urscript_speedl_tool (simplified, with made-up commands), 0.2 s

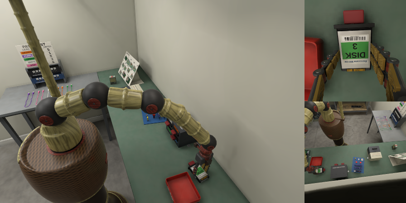R 286 998 587, -1 100 0, 89 1 46, 69. Base. Camera 1036, -1 60 80, 100 2 0

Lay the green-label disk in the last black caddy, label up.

speedl(in_tool([0.002, 0.004, 0.009, 0.00, 0.00, 0.00]), a=5)
rq_move(143)
set_base([0.000, 0.000, 0.00])
